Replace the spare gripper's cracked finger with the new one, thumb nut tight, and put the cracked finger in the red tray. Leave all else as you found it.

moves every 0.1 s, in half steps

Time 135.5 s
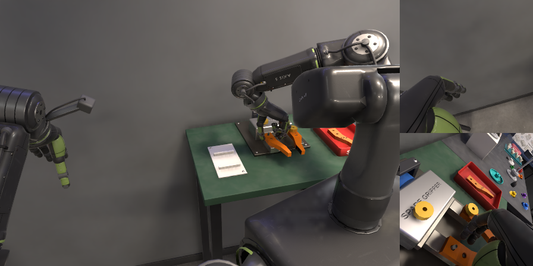C531 R551619436501600498598500520040t515519624i524574625m506574626r490541565l478540558e594549408 L416592369500600499546499411096t515512623i521394624m504394625r487393622l472396602e421590289

R504448502504484502500r500500502l501500501
R503448510504466502500
R504468518502446502500e531484485
R502490524500432502500l500499501
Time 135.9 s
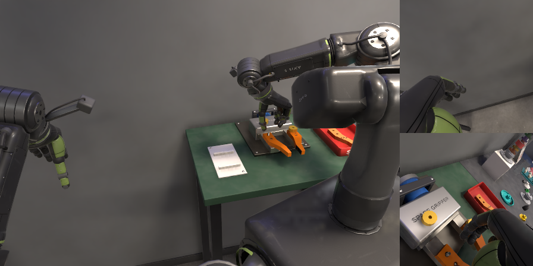C531 R551611438500600500590500543040t515519624i524574625m506574626r490541566l479540559e599545405 L416592369501600499546499411096t515512623i521394624m504394625r487393622l472396602e421590289

R502498526500426500500
R500498526502424500500
R500498524502424502500
R500498524500424502500e568520500
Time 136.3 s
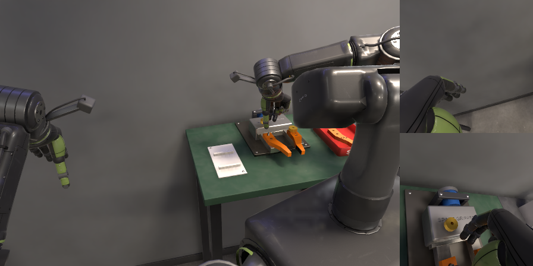C531 R550611445500600500546500589040t515519624i524574625m506574626r490541566l478539560e611548405 L416592369501600499546499411096t515512623i521394624m504394625r487393622l472396602e421590289

R502498526500424500500e568524500
R502498526502424500500e570534502
R502498526500424502500e569542504
R502500526500424502500e565548504
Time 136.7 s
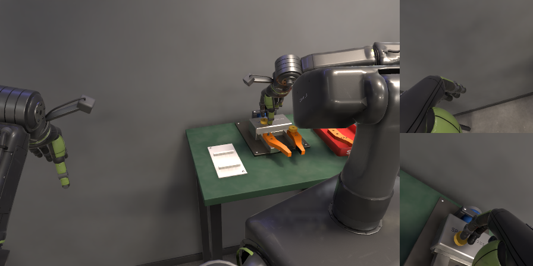C531 R550611450501600499489501599040t515519624i524574625m506574626r490541566l478539560e626555406 L416592369501600499546499411096t515512623i521394624m504394625r487393622l472396602e421590289

R500500524500424502500e554546503
R500498524500424502500
R500498526500424502500
R500498524502428502500
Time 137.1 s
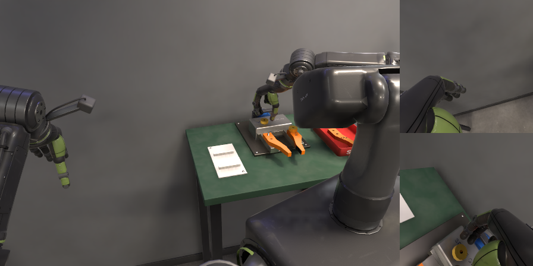C531 R550611456501600500437501578040t515519624i524574625m506574626r490541566l478539560e635565407 L416592369500600499546499411096t515512623i521394624m504394625r487393622l472396602e421590289

R502498520502442502500
R501496514500458502500
R501498506500478500500
R502498500
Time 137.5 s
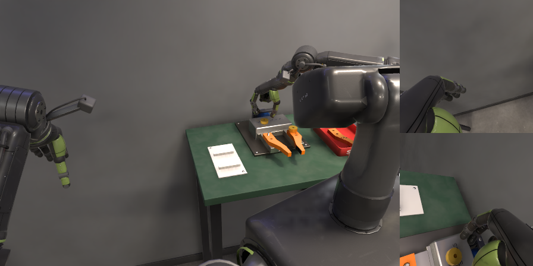C531 R550611459500600500419500559040t515519624i524574625m506574626r490541566l478539560e636570409 L416592369500600499546499411096t515512623i521394624m504394625r487393622l472396602e421590289

hold
hold
R504516498
R506532497e508504497
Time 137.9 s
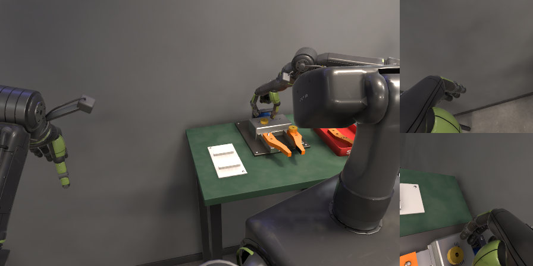C531 R550614459501600500419501559040t515519624i524574625m506574626r490541566l478539560e637571409 L416592369500600499546499411096t515512623i521394624m504394625r487393622l472396602e421590289

R504534498e506506499
R502524498
hold
R502502498
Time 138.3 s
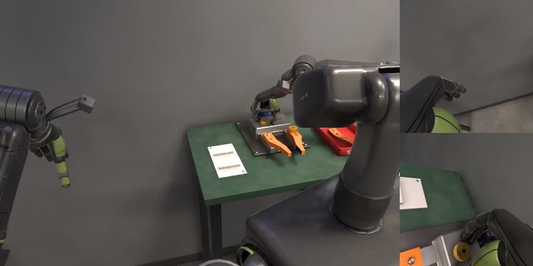C531 R551618459500600500420500559040t515519624i524574625m506574626r490541566l478539560e637572409 L416592369500600499546499411096t515512623i521394624m504394625r487393622l472396602e421590289

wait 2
Rt500505500i500496500m500494500
hold
Rt500505500i500496500
Rt500505500i500496500m500494500
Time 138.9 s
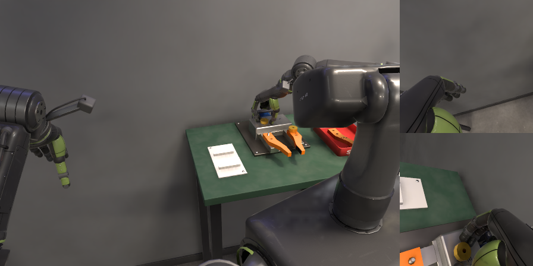C531 R551618459500600500420500559030t515524624i524570625m506569626r490541566l478539560e637572409 L416592369500600499546499411096t515512623i521394624m504394625r487393622l472396602e421590289

Rt500504500i500496500m500494500
Rt500504500i500496500m500494500
Rt500505500i500496500m500494499
Rt501500500i500496500m500500499
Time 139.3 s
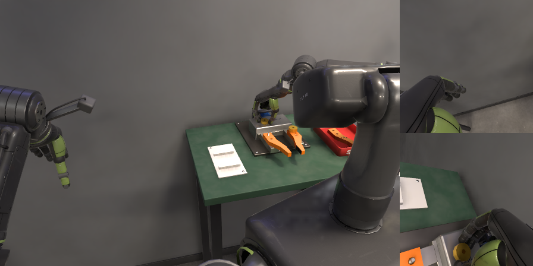C531 R551618459500600500420500559023t515527625i524566625m506564626r490541566l478539560e637572409 L416592369500600499546499411096t515512623i521394624m504394625r487393622l472396602e421590289

Ri500498500m500500499
Rt501509498i499498499m500495498r500500499l500500499
Rt501517495i499495498m499491497r500500497l501500497
Rt501514497i499496499m500493498
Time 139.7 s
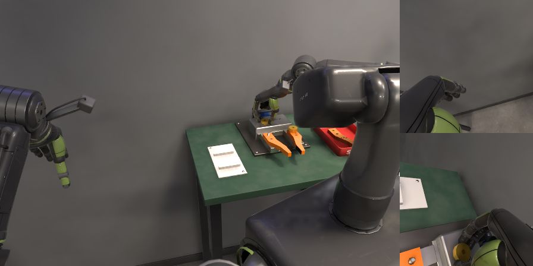C531 R551618459500600500420500559021t515528625i524565625m506563625r490541565l478539559e637572409 L416592369500600499546499411096t515512623i521394624m504394625r487393622l472396602e421590289

Rt500514496i499494499m500493498r500500497l501501497
R502486500t500514496i499494498m500492497r500500497l501501497
R502474496500498500500
R500468476500496500500r500500497l500500498
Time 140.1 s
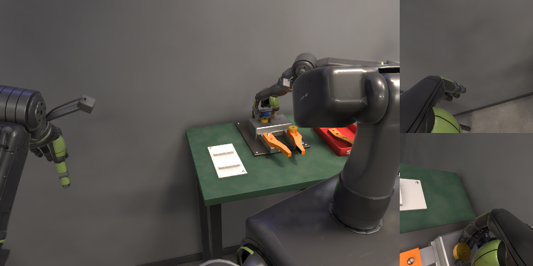C531 R551616458501600500419501559020t515529624i524565625m506563625r490540562l479540555e637571409 L416592369500600499546499411096t515512623i521394624m504394625r487393622l472396602e421590289

R500468452500494502500r500500497l500500498
R500478434500490500500
R502488428500490500500t500515496r500501497l500501498
R501492440500492500500e517494484
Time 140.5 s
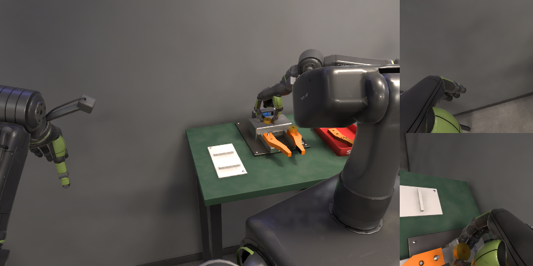C531 R550611446500600500416500554020t515529624i524565625m506563625r490540559l479540553e641571406 L416592369500600499546499411096t515512623i521394624m504394625r487393622l472396602e421590289

R500494458500494500500t501517495i499493498m499490496r500501498
R500496478t501515496i499494499m499491497r500501498l500501499
R501500492t500514496m500492497
Rr500501499l500501499
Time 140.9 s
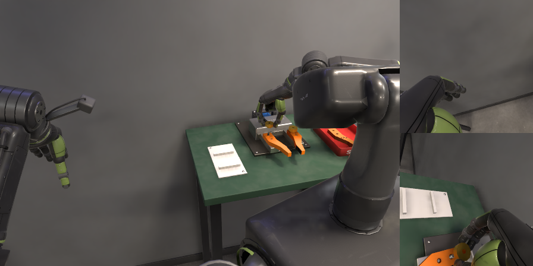C531 R550611440500600500414500552020t515529624i524565625m506563626r490542556l478541551e643570404 L416592369500600499546499411096t515512623i521394624m504394625r487393622l472396602e421590289

Rr499501499
hold
R502508500502498500500
R502520500504498500500
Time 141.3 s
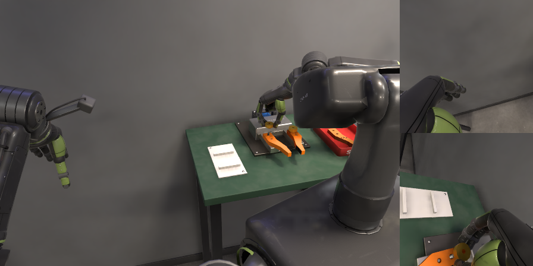C531 R550611440500600500414500551020t515529624i524565625m507563626r490543556l478542551e643571405 L416592369500600499546499411096t515512623i521394624m504394625r487393622l472396602e421590289

R502522500504500500500
R502516500
R502512500
R502512500
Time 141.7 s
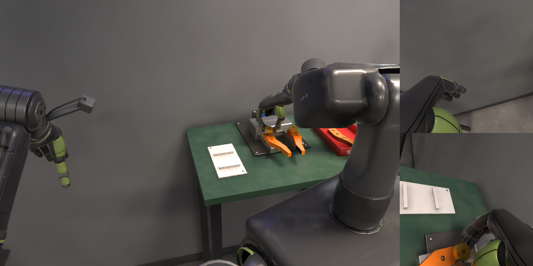C531 R550616440500600502414499551020t515529624i524565625m507563626r489543556l478542551e644572405 L416592369500600499546499411096t515512623i521394624m504394625r487393622l472396602e421590289

R502510500
R500508500
R502504500
R502502500t500516495i499494498m499491496
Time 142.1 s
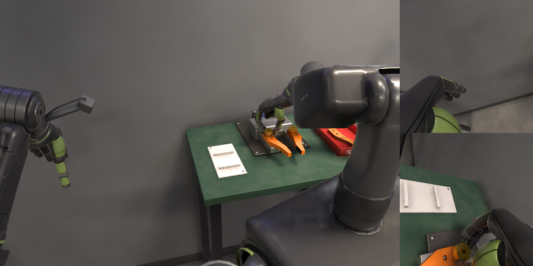C531 R550618440500600503414499551020t515529624i524565625m507563625r489543556l478542551e644573405 L416592369500600499546499411096t515512623i521394624m504394625r487393622l472396602e421590289

Rt501518495i499493498m499490496
Rt501520494i499492498m499489496
R502502500500502500500
R502502500500512500500
R502502500500524500500
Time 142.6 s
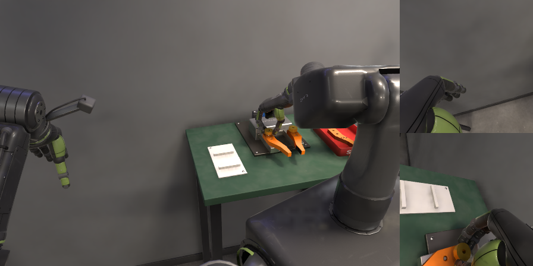C531 R550618440500600503416499554020t515529624i524564625m506562625r489543556l478542551e644573405 L416592369500600499546499411096t515512623i521394624m504394625r487393622l472396602e421590289

R502502500498542500500
R502502500498558500500e480468500
R502502498498568500500
R502502498498574500500
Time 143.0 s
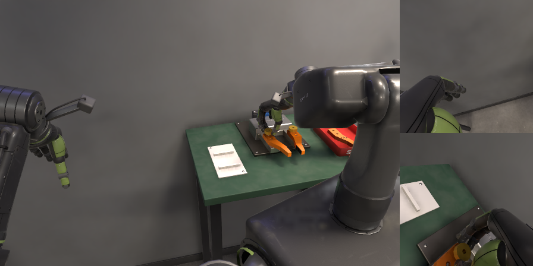C531 R550618440500600501449499586019t514529624i524564625m506563625r489543556l478542551e640567405 L416592369500600499546499411096t515512623i521394624m504394625r487393622l472396602e421590289

R504502498498574500500
R504502498498572500500e440452505
R504502498498566500500
R504502496498556498500
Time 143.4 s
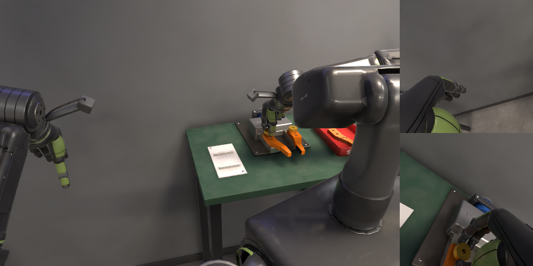C531 R550617440499600501492499600019t514529624i524564625m506563625r489543556l478542551e629558406 L416592369500600499546499411096t515512623i521394624m504394625r487393622l472396602e421590289

R502502498498532498500
hold
R504502498500502500500
hold
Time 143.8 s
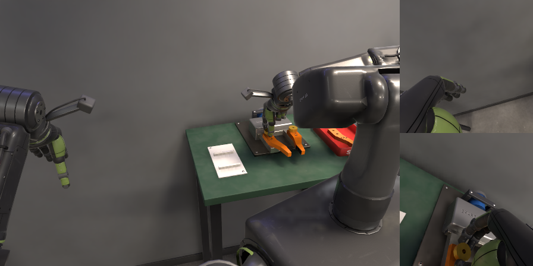C531 R550617440500600501506499600019t514529624i524564625m506563626r489543556l478542551e624556407 L416592369500600499546499411096t515512623i521394624m504394625r487393622l472396602e421590289

hold
Rt501515496i499494498m500491496
Rt500505499i500498499m500497499
Rt500499500i500501500m500501500
Rt500497500i500503500m500503500
Rt500495500i500505500m500505500
Rt500494500i500507500m500508500r500500503l500498504
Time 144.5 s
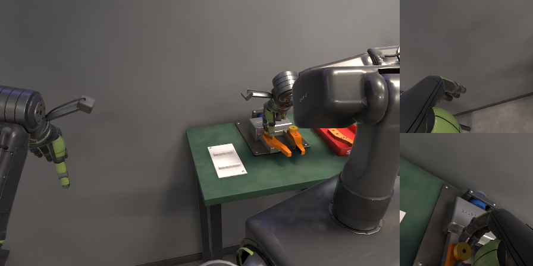C531 R550618440500600500507500600026t514526624i524568625m506566626r489543556l478542551e624556407 L416592369500600499546499411096t515512623i521394624m504394625r487393622l472396602e421590289

Rt501496500r500499503l500499503
Ri500502500m500503500r501498507l501498506
Rt501500500i500499500r500499503
R506496499r500500502l500500503
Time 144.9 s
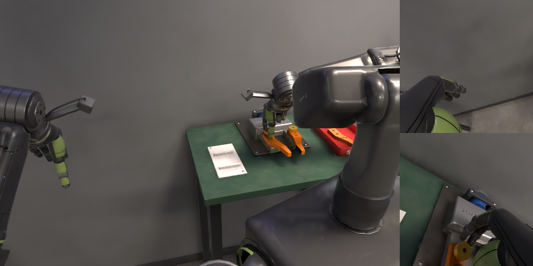C531 R550618440500600500506500600035t515522624i524572625m506572626r490541562l478539556e624556407 L416592369500600499546499411096t515512623i521394624m504394625r487393622l472396602e421590289

R512496499r500500502l500500502
R520498500
R526498504l501499502
R526498518r500500502l501500501
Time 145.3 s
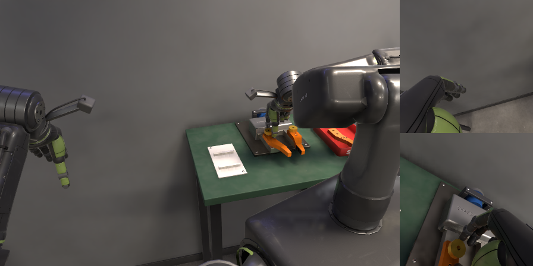C531 R553618440500600500506500600034t515522624i524571625m506571626r490541563l478539558e628557406 L416592369500600499546499411096t515512623i521394624m504394625r487393622l472396602e421590289

R515498529r500500502l501500501
R487500515
R459500496r500499501
R448498499500500500500
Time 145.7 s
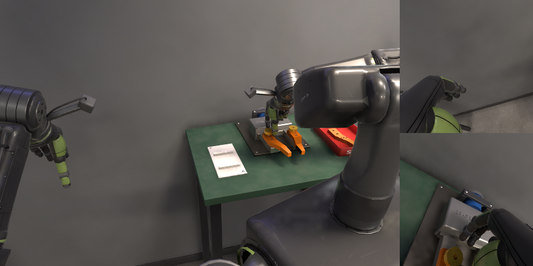C531 R552618443501600500506500600035t509521624i524571625m506571626r490541565l479539559e626557408 L417592369500600499546499411096t515512623i521394624m504394625r487393622l472396602e421590289

R446496507t506502500e447482509
R464498481t508507500
R491500449
R522498456t501501500
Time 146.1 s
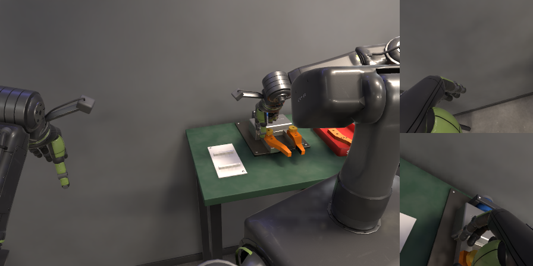C531 R544618439500600500506500600033t516523625i524571625m506571626r490540566l479539559e618554408 L416592369501600499546499411096t515512623i521394624m504394625r487393622l472396602e421590289

R547498482t499500500
R560500493m500494498
R556500497m499490498
R540500525i498493499m500493498
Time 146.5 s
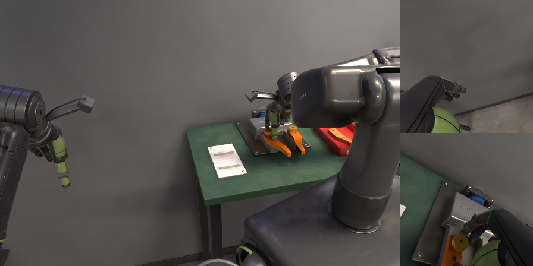C531 R553618437500600500506500600036t516523625i526578626m506571625r490540566l479539559e629557406 L416592369501600499546499411096t515512623i521394624m504394625r487393622l472396602e421590289

R515498551i498491499m500499500
R483500538i499498500m500501500e477494508
R459500508
R448498503
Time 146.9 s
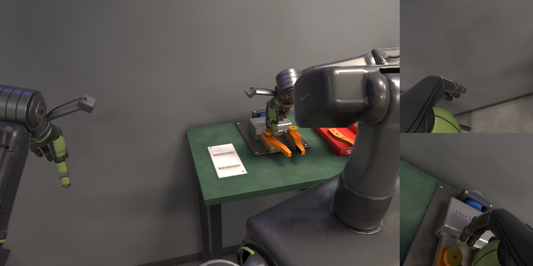C531 R552618443501600500506500600034t509521624i523570625m506570625r490540566l479539559e626556407 L417592369500600499546499411096t515512623i521394624m504394625r487393622l472396602e421590289

R446498507i500501500m500501500
R464498481t508507500
R489500449t505507499
R522498454t501502500
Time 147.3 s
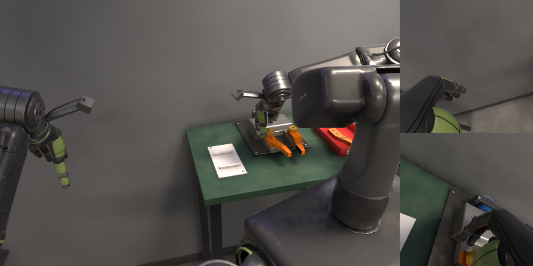C531 R544618439500600500506500600033t516523624i523571625m506571625r490540566l479539559e618554408 L416592369501600499546499411096t515512623i521394624m504394625r487393622l472396602e421590289

R547498482t499500500
R560500493m499495499
R558500495m498490498
R540500525i498493499m499492499e532514493
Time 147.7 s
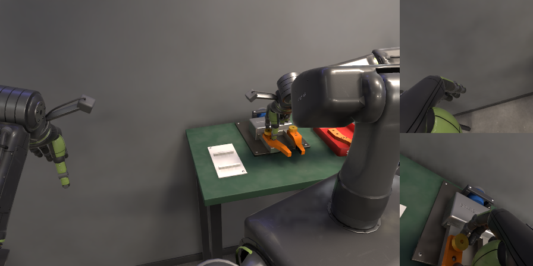C531 R553618437500600500506500600037t515523624i525578626m506572625r490540566l479539559e629557406 L416592369500600499546499411096t515512623i521394624m504394625r487393622l472396602e421590289

R515500553i499491499m500499500e506510503
R481500538i500497500e477498510
R458500506i501500500e455486512
R448498503i500501500m500501500e447484513
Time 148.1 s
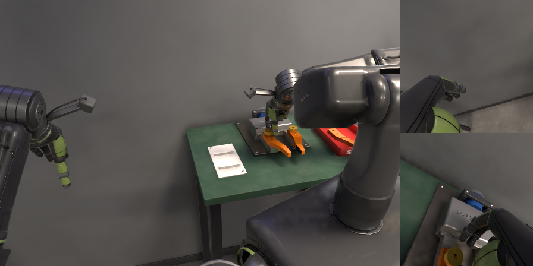C531 R553618443500600500506500600033t512522624i524570625m506570625r490540566l479539559e625557407 L417592369500600499546499411096t515512623i521394624m504394625r487393622l472396602e421590289

R448496507t506502500
R466498481t508507500
R489500449t504507499
R522498456t501502500
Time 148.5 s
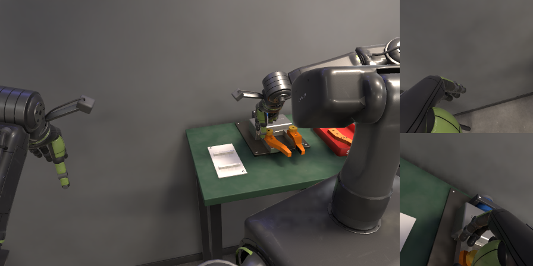C531 R544618440500600500506500600034t516522625i524571625m506571625r490540566l479539559e618554408 L416592369501600499546499411096t515512623i521394624m504394625r487393622l472396602e421590289

R547496482t499500500
R560500493
R556500493m499491498
R533502505m500493498
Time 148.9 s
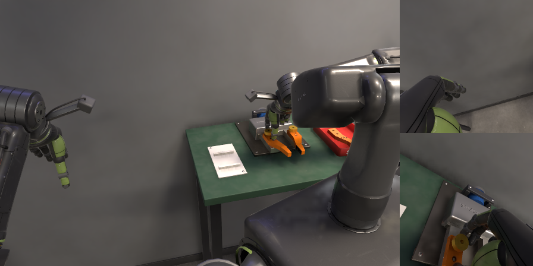C531 R552618437499600501506499600037t515523624i525578626m506573626r490540566l479539559e628557406 L416592370501600499546499411096t515512623i521394624m504394625r487393622l472396602e421590289

R502500520i498491499m500499500
R480498520i499494499e474490506
R471498509i500499500
R480500502
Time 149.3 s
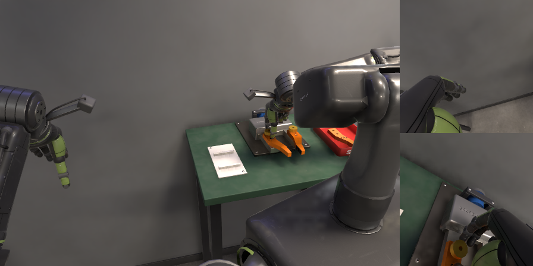C531 R551618440500600500506500600032t515523624i523569625m506570625r490540566l479539559e625556407 L416592369500600499546499411096t515512623i521394624m504394625r487393622l472396602e421590289

R494500501i500502500m500501500
Ri500501500
hold
hold
